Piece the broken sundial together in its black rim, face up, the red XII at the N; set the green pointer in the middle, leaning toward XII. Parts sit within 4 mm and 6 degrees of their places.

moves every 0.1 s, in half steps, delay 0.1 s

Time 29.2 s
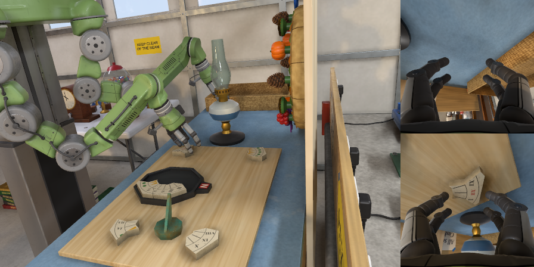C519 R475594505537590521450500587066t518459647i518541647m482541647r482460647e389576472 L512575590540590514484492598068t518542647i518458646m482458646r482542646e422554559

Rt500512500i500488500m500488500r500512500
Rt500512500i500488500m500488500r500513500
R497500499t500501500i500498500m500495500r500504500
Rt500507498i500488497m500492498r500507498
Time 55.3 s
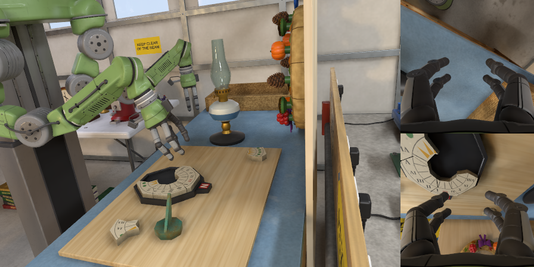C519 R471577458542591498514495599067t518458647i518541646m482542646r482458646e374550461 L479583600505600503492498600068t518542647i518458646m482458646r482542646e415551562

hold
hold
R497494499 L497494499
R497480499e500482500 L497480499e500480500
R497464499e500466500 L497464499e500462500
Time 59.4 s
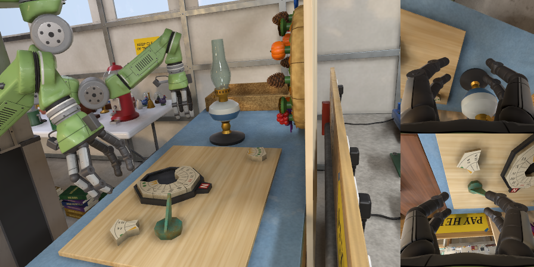C519 R443564393541591492530495595067t518458647i518541646m482542646r482458646e348538412 L474571527505600504509496599068t518542647i518458646m482458646r482542646e404538503

L507498431506500500500
L506498430507500499500
L506498427507502499500
L515498427506510500500
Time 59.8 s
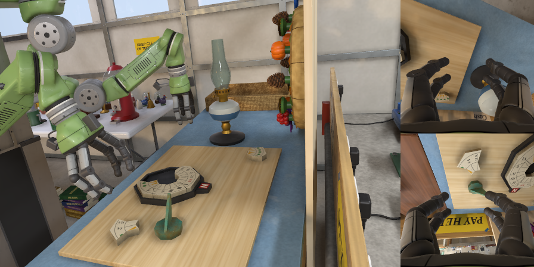C519 R443564393541591492530495595067t518458647i518541646m482542646r482458646e348538412 L477570512505599510509490599068t518542647i518458646m482458646r482542646e403539499

L523498431507520502500
L535498439508532504500
L547498447509542505500
L556498458509548508500
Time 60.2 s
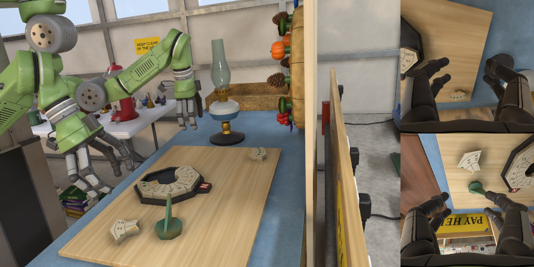C519 R443564393541591492530495595067t518458647i518541646m482542646r482458646e348538412 L483570497505599515528484595068t518542647i518458646m482458646r482542646e408538495

L561498467509550508500
L566500473509550508500
L569502479509550508500
L570508483508550509500
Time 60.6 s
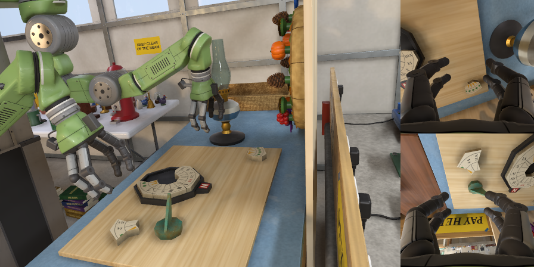C519 R443564393541591492530495595067t518458647i518541646m482542646r482458646e348538412 L497571490504598521561481577068t518542647i518458646m482458646r482542646e421534491

L568516485508552509500
L569522489509552511500
L570526490509550511500
L570528490509550511500
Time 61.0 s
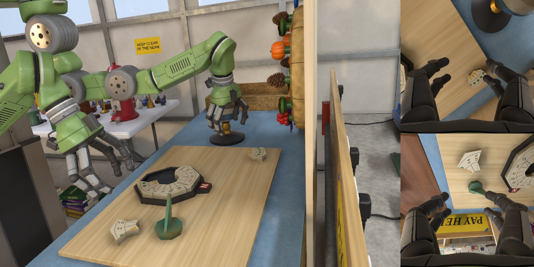C519 R443564393541591492530495595067t518458647i518541646m482542646r482458646e347538412 L513575487503596527587484547068t518542647i518458646m482458646r482542646e435530487

L569528492509550511500
L563528494510550512500
L551526496509548514500
L533524499507544512500
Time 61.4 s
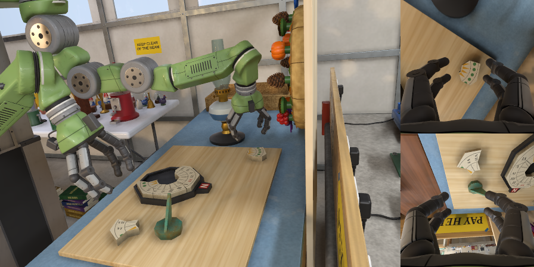C519 R443564393541591492530495595067t518458647i518541646m482542646r482458646e347538412 L528582485503594533599493511068t518542647i518458646m482458646r482542646e449525483

L516520500506538510500
L504512502504524505500
L498506501501512502500
hold
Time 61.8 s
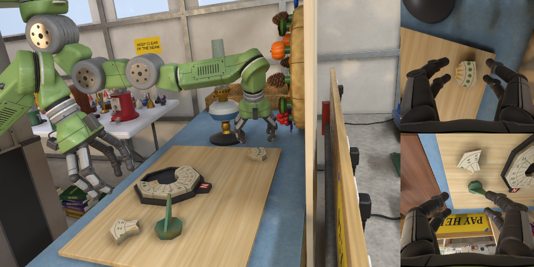C519 R443564393541591492530495595067t518458647i518541646m482542646r482458646e347538412 L532586485505593535599500488068t518542647i518458646m482458646r482542646e453523481

hold
hold
L497502500
L494508500
L494520500500502500500
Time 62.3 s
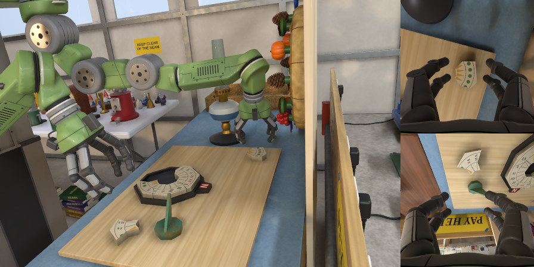C519 R443564393541591492530495595067t518458647i518541646m482542646r482458646e347538412 L532586485505593535599500486068t518542647i518458646m482458646r482542646e453523481

L493530498
L494532500
L496530498t500497500i500503500m500503500r500497500
L497522500t500492500i500508500m500508500r500492500
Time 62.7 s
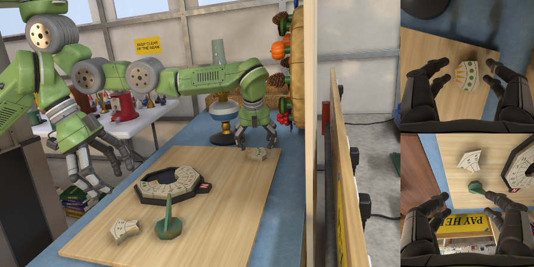C519 R443564393541591492530495595067t518458647i518541646m482542646r482458646e347538412 L531592485505593535599500486068t518542647i518458646m482458646r482542646e453526481

L497512500t500488500i500512500m500512500r500488500
L497504500t500488500i500512500m500512500r500488500
Lt500488500i500512500m500512500r500488500
L497498500502500499500t500495500i500505500m500502500r500499500
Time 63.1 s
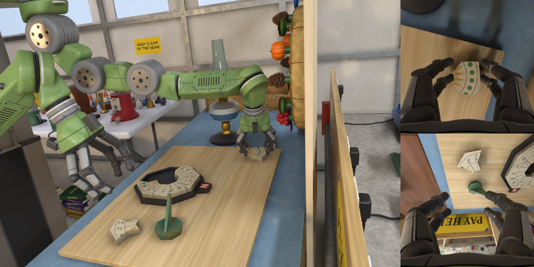C519 R443564393541591492530495595067t518458647i518541646m482542646r482458646e347538412 L531596485505593535599500486046t518531647i518468647m482466647r482534647e453528481

Lt500498498i500504498m500508498r500492498
Lt500494497i500511496m500517495r500483495
Lt500487495i500519493m500526492r500473492
Li500517494m500527492r500473492
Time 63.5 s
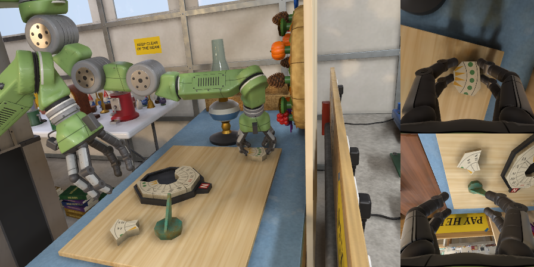C519 R443564393541591492530495595067t518458647i518541646m482542646r482458646e347538412 L531596485505593536599500486031t518524645i518477645m482467647r482533647e453528480

Lm500526492
Lt500499499i500503499
Li500500501
Li500499501
hold
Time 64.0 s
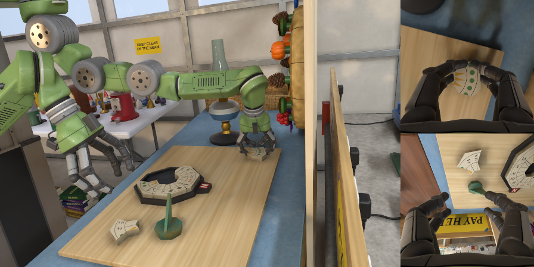C519 R443564393541591492530495595067t518458647i518541646m482542646r482458646e347538412 L531596485505593536599500486005t518513641i518492640m482468646r482533646e453528480

hold
hold
L494496500
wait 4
L497490500
L496482498
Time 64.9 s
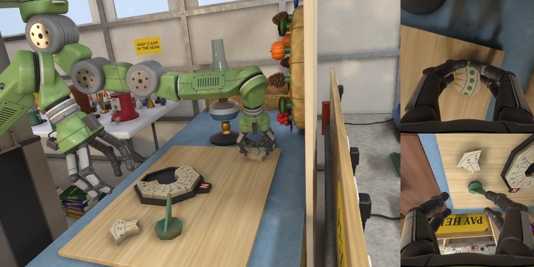C519 R443564393541591492530495595067t518458647i518541646m482542646r482458646e347538412 L531596485505593536599500486005t518513641i518492640m482468646r482533646e453528481

L492464496500496500500
L486450496500488500500
L473450489500474500500
Re503502500 L456458482500458500500e498474491
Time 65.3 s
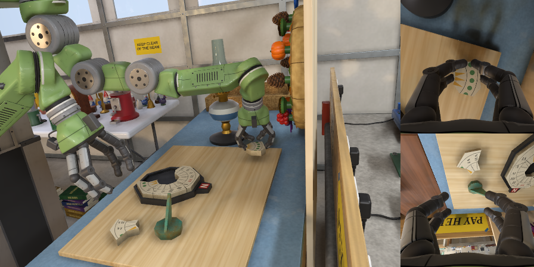C519 R443564393541591492530495595067t518458647i518541646m482542646r482458646e347538412 L530590484504593536599500490005t518513641i518492640m482468646r482533646e452526480

L445474478500446500500
L440490475500440500500
L437498475500436503500
L437498475500436503500
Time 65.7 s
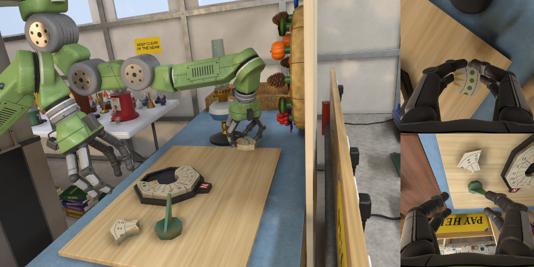C519 R443564393541591492530495595067t518458647i518541646m482542646r482458646e347538412 L519584480491593535596499527005t518513641i518492640m482468646r482533646e450523479

L438498473500436500500
L437498475500436500500
L438496476498436501500
L438498476500436503500
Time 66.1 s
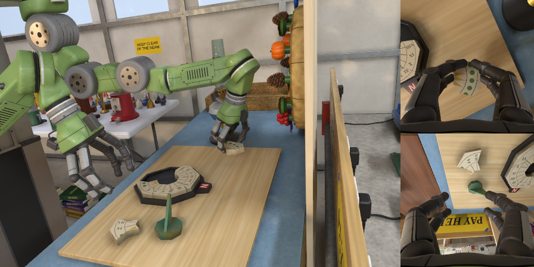C519 R443564393541591492530495595067t518458647i518541646m482542646r482458646e347538412 L506584474477593527573499568005t518513641i518492640m482468646r482533646e446524479

L440498475500436503500
L440500475498436501500
L440498475498436501500
L438498476500436503500
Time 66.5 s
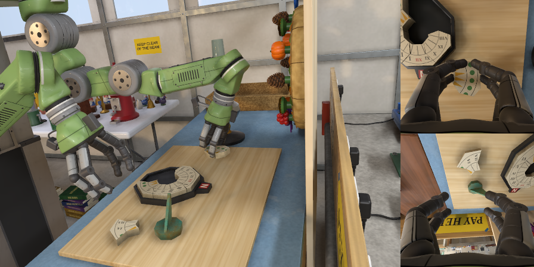C519 R443564393541591492530495595067t518458647i518541646m482542646r482458646e347538412 L493584468467594512534500594005t518513641i518492640m482468646r482533646e439526482

L438498476500436503500
L438500476500436503500
L437500475501436502500
L437500475500436500500
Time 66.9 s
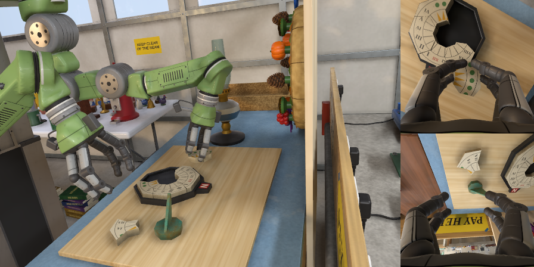C519 R443564393541591492530495595067t518458647i518541646m482542646r482458646e348538412 L480584462465593495487500599005t518513641i518492640m482468646r482533646e428528485

L435498476498436501500
L433498476498436501500
L433500476498438501500
L431502477500440503500
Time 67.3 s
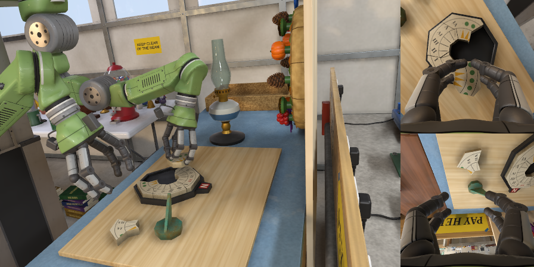C519 R443564393541591492530495595067t518458647i518541646m482542646r482458646e348538412 L467584456472594479442500581005t518513641i518492640m482468646r482533646e411538490

Re502498499 L434504480500446503500e427552519
L440508485498456501500
L454510492498472501500
L467510501498486501500
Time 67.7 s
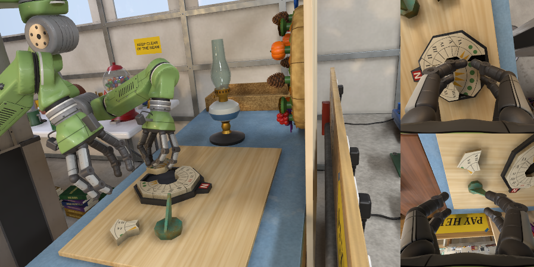C519 R443564393541591492530495595067t518458647i518541646m482542646r482458646e348538412 L453585452482593469415500552005t518513641i518492640m482468646r482533646e395550494

L478510505
L483506504
L488502502501500502500e491494502
Le497494500
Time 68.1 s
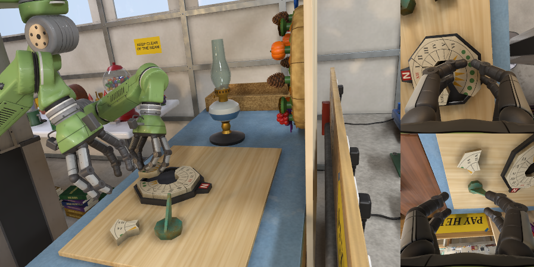C519 R443564393541591492530495595067t518458647i518541646m482542646r482458646e348538412 L448587452483593467411500546005t518513641i518492640m482468646r482533646e389554496

L498498501
hold
hold
hold
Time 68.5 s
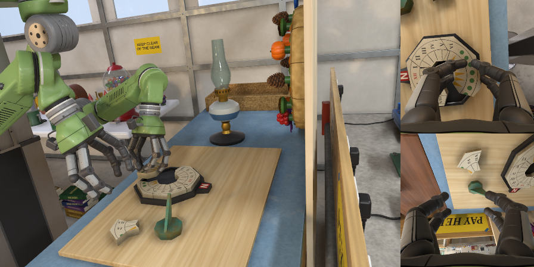C519 R443564393541591492530495595067t518458647i518541646m482542646r482458646e347537412 L448587452483593468411499546005t518513641i518492640m482468646r482533646e389553496

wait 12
L498500501
L498504501e497498500
L498508501e496498501
Re500502500 L498508501e494498502
L498508501e496502501
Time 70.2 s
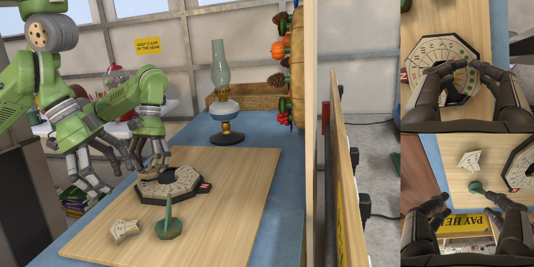C519 R443564393541591492530495595067t518458647i518541646m482542646r482458646e347537412 L448589452483593468411499546005t518513641i518492640m482468646r482533646e389553496

L498508501e496504501
L498508501
L497508500
L497508500
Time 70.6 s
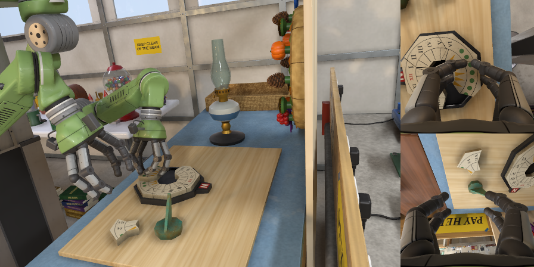C519 R443564393541591492530495595067t518458647i518541646m482542646r482458646e348538412 L448591452483593468411499546005t518513641i518492640m482468646r482533646e388553496

L498508501
L498506501t500504502i500495502m500521495r500478495
Lt500515504i500482505m500507498r500492498
L497500500t500525505i500470506m500494500r500506500
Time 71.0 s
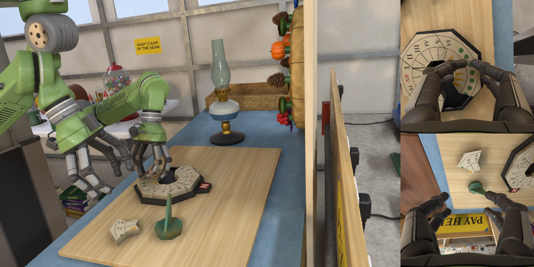C519 R443564393541591492530495595067t518458647i518541646m482542646r482458646e348538412 L448593452483593468411499546007t518514642i518492641m482468646r482533646e388555496

Lt500523503i500471504m500490500r500509500
Lm500490500r500510500
L498498501m500494500r500507500
Lt500502500m500498500r500502500
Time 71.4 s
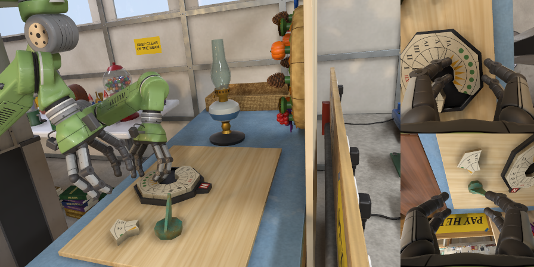C519 R443564393541591492530495595067t518458647i518541646m482542646r482458646e348538412 L448593452483593468411500546063t518540647i518461646m482460646r482540647e388555496

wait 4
L498500501
hold
hold
R498498501500496500500t500499500i500501500r500499500 L504494499
R497496503497492500500t500497500i500503500m500502500r500497500e506508498 L510484497502500499500
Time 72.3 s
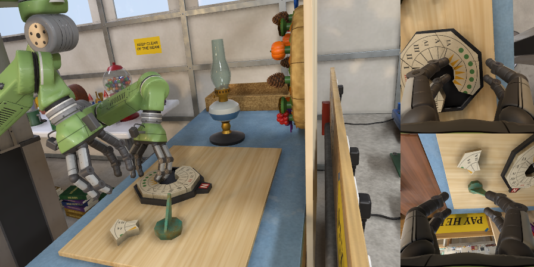C519 R443564393541591492530495595067t518458647i518541646m482542646r482458646e348538412 L448593452483593468411500546067t518542647i518458646m482458646r482542647e388555496

R497492503496480501500 L520462496502498496500
R497488505493466501500e510512497 L534442497503494495500
R495488507490456503500 L559422502506490492500
R494492508488448505500e516514491 L582412504511488488500e561436480
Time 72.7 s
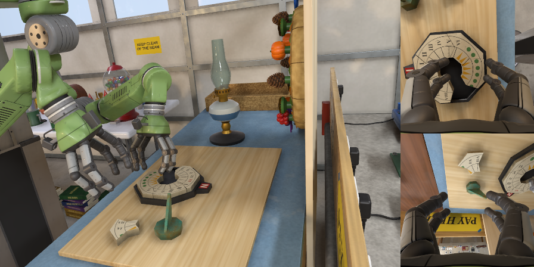C519 R443563393541591495515498599072t518456647i518544646m482544646r482456646e349539411 L453586452486594469410501545067t518542647i518458646m482458646r482542647e393551495

R496494508490446503500e521518490 L590412511511486485500e537460488
R496496508490446503500 L591416518511486483500
R494498508491446505500e515498493 L586434527513484484500
R494498508491446505500e519498492 L578454534511484483500e545472491
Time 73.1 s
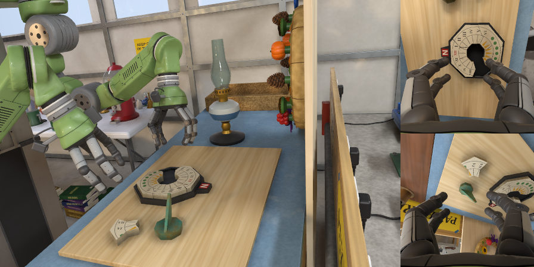C519 R442562395539592504476507597072t518456647i518544646m482544646r482455646e352541410 L472567454498597476407507536067t518542647i518458646m482458646r482542647e407539490

R495498509493444504500e519490492 L569478541510484481500
R495498509494444505500e521484490 L562490549510484481500
R495500507495444507500e522482489 L556498557510484481500e516514507
R495498507497444505500e525478489 L551500564509484479500
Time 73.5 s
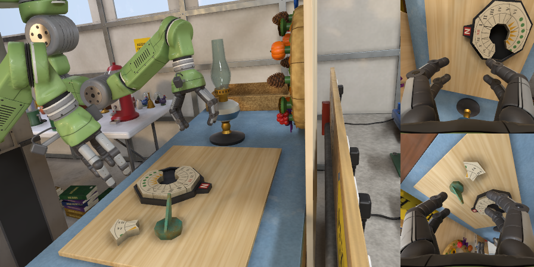C519 R441562398532594514438510578072t518456647i518544646m482544646r482455646e356539408 L489561463513598484405516525067t518542647i518458646m482458646r482542647e415536490

R496502508500444506500e525478489 L544500571507484481500
R496510508502442506500e525476489 L537504578507484481500
R496526508504442505500 L531510586509484479500
R496546508507444505500 L525520589507484481500
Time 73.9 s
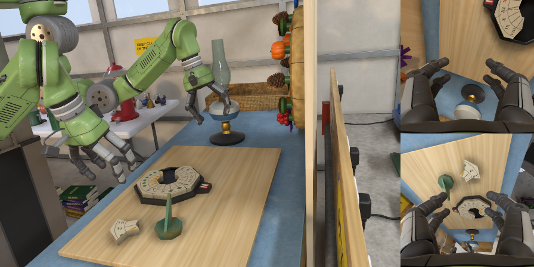C519 R440563399519595524411507544072t518456647i518544646m482544646r482455646e361534405 L500562479528596492405528515067t518542647i518458646m482458646r482542647e417540493

R495564507509444505500 L517526585506486482500
R497574505511444504500 L510530578506490485500
R497570505513448503500 L504522551504492489500
R497558505513458503500 L501512526
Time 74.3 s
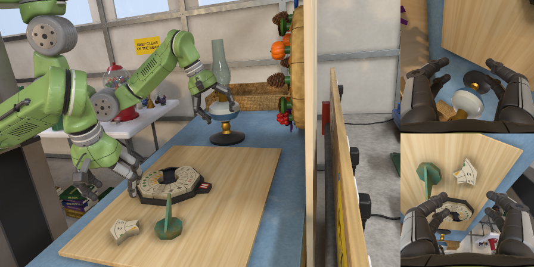C519 R440576402502593536400501503072t518456647i518544646m482544646r482455646e367533403 L505567498540592500409540507067t518542647i518458646m482458646r482542647e413548497

R497538503508474501500 L498504510503498497500
R497520500503486500500
hold
R496500501
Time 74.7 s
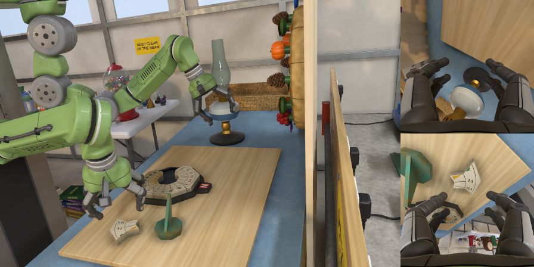C519 R440585402491591541402500480072t518456647i518544646m482544646r482455646e371533401 L506569501542591502410542505067t518542647i518458646m482458646r482542647e412550498

hold
hold
R499504498502500499500
R496510498
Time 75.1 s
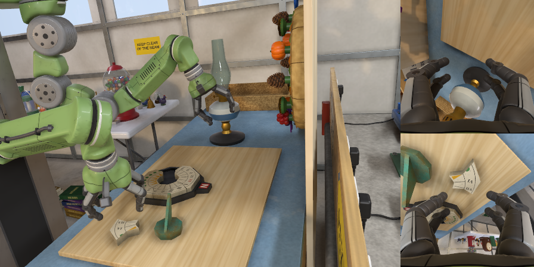C519 R439585403491591541402500480072t518456647i518544646m482544646r482455646e371533401 L506569501542591502410542506067t518542647i518458646m482458646r482542647e412550498

R496518498
R496528498e499508498
R496532498
R496530498t500503500i500497500m500497500r500503500
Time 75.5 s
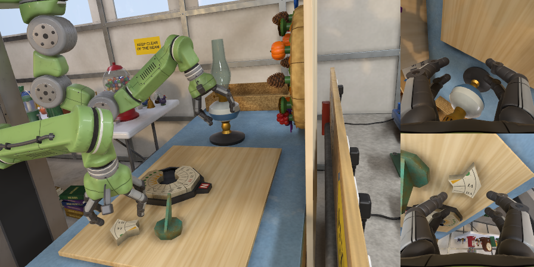C519 R439590402492591542402500480072t518456647i518544646m482544646r482455646e371535401 L506569501542591502410542506067t518542647i518458646m482458646r482542647e412550498

R497522500t500509500i500491500m500491500r500509500
R499512498t500512500i500488500m500488500r500512500
R497506500t500512500i500488500m500488500r500512500
Rt500504500m500488500r500512500
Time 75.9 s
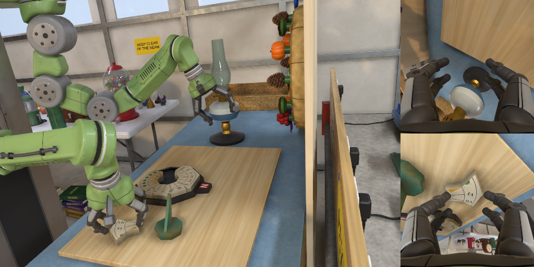C519 R439595402492591541402500480058t518463647i518537646m482537646r482462646e371537401 L506569501542591502410542506067t518542647i518458646m482458646r482542647e412550498

Rt500498500i500501500m500488500r500512500
Rt500505499i500495499m500497499r500503499
Rt500513497i500485497m500491497r500509497
Rt500520495i500475494m500484493r500516494
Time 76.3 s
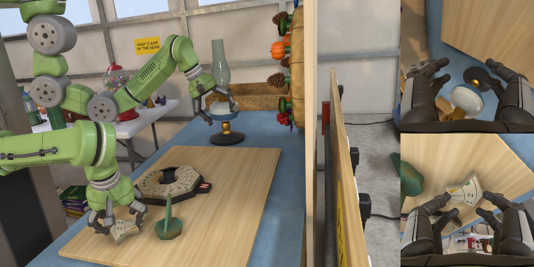C519 R439595402492591541402500480057t518464647i518536647m482524646r482475646e371537401 L506569501542591502410542506067t518542647i518458646m482458646r482542647e412550498

Rt500520495i500473493m500482493r500518494
Rt500521495i500470492m500486495r500514495
Rm500493499r500507498
Rm500498500
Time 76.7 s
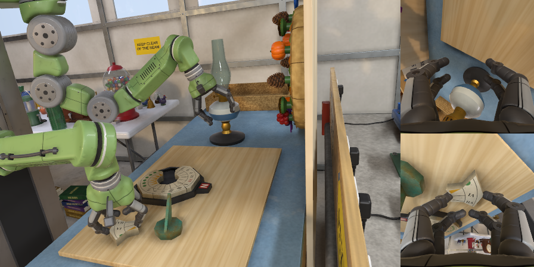C519 R439595402492591541402500480053t518467646i518536646m482508639r482491640e371537401 L506569501542591502410542506067t518542647i518458646m482458646r482542647e412550498

Rr500501500
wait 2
R497492500
R498484501502502499500
R501466504502504499500
R502452512500510500500
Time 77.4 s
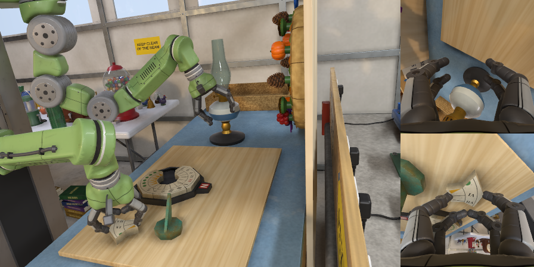C519 R439594402492590542402501481053t518467646i518536646m482507640r482493640e371537401 L506569501542591502410542506067t518542647i518458646m482458646r482542647e412550498

R509452529500524500500
R516462547500540500500
R522476563500550500500
R524490569500556500500
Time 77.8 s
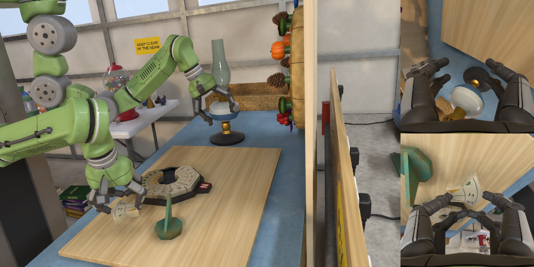C519 R442585408500591542400501499053t518467646i518536646m482507640r482493640e368537404 L506569501542591502410542506067t518542647i518458646m482458646r482542647e412550498

R525496570501560502500
R526498572503560500500
R526498572502560499500
R525498573502560499500
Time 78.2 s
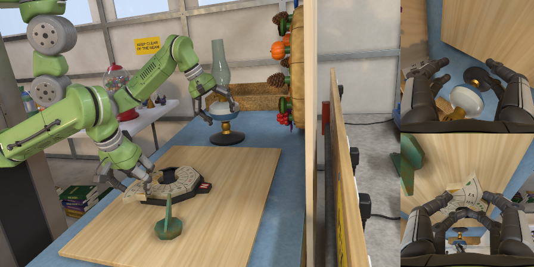C519 R448584424517591538409500541053t518467646i518536646m482507640r482493640e363545410 L506569501542591502410542506067t518542647i518458646m482458646r482542647e412550498

R525498573502560499500
R526498572500560500500
R526498572500560500500
R526498572502560499500e512498537
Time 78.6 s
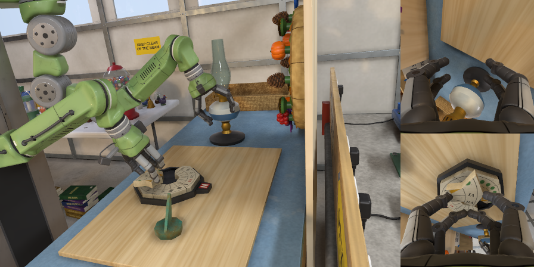C519 R455584440533591526436501577053t518467646i518536646m482507640r482493640e361550417 L506569501542591502410542506067t518542647i518458646m482458646r482542647e412550498

R528498573502560499500e521490540
R526500572503560500500
R522502563502554499500
R517504551502542499500
